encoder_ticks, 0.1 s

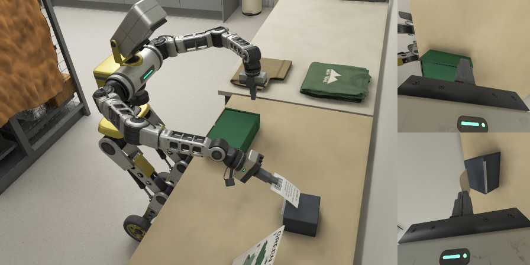R joints 99 36 -112 49 -85 22 -77, 764 -333 977, 87 8 -49, -49 -5 -87, 0. L joints 96 29 -87 74 -88 95 -47, 539 160 939, 3 -1 -100, 100 -3 3, 0. Torso joints 330. Base. Camera 955 -1142 1889, -37 67 -64, 91 41 -10
3170,2460,774,2606,1084,2300,1170,0,3138,2382,1056,2893,1051,3133,1516,0,330,0,0,2048

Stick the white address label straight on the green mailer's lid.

3173,2462,774,2610,1084,2302,1170,0,3138,2382,1056,2894,1051,3133,1517,0,330,0,0,2048
